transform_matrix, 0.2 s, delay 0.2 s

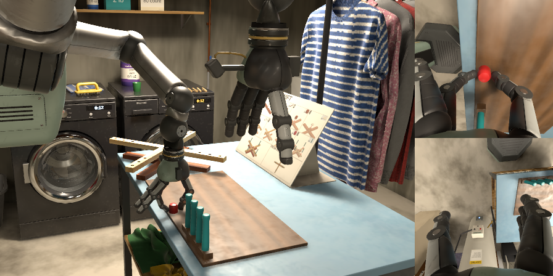R 415 -337 379, 0 0 -100, 0 100 0, 126, tips 0 -75 145, 23 74 147, 0 74 147, -23 74 147. L 426 167 29, 0 0 -100, 100 1 0, 24, tips 0 22 145, 23 -100 132, 0 -20 147, -23 -103 129. Base. Camera 82 -922 580, 36 89 -29, 93 -37 2
right matrix: -1.000 0.000 -0.002 0.415 0.000 1.000 0.001 -0.337 0.002 0.001 -1.000 0.379; gripper: 0.126; thumb: 0.000 -0.075 0.145; index: 0.023 0.074 0.147; middle: 0.000 0.074 0.147; ring: -0.023 0.074 0.147
left matrix: -0.010 1.000 -0.002 0.426 1.000 0.010 0.004 0.167 0.004 -0.002 -1.000 0.029; gripper: 0.024; thumb: 0.000 0.022 0.145; index: 0.023 -0.100 0.132; middle: 0.000 -0.020 0.147; ring: -0.023 -0.103 0.129
base: 0.000 0.000 0.000

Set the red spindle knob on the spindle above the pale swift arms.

right matrix: -1.000 0.000 -0.001 0.415 0.000 1.000 0.000 -0.337 0.001 0.000 -1.000 0.379
left matrix: -0.010 1.000 -0.002 0.427 1.000 0.010 0.004 0.167 0.004 -0.002 -1.000 0.029; gripper: 0.004; thumb: 0.000 0.000 0.135; index: 0.023 -0.096 0.134; middle: 0.000 0.014 0.129; ring: -0.023 -0.098 0.134
